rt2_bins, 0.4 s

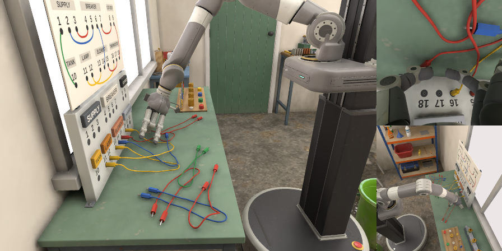R 752 -65 20, 49 13 -86, -14 99 7, 22, tips 0 -24 158, 30 122 159, 0 22 160, -30 125 157. Camera 623 925 479, -5 -91 -41, -100 8 -4

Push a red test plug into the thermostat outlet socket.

0 130 131 127 128 128 128 217 128 128 128 128 128 128 128 128 128 128 128 128
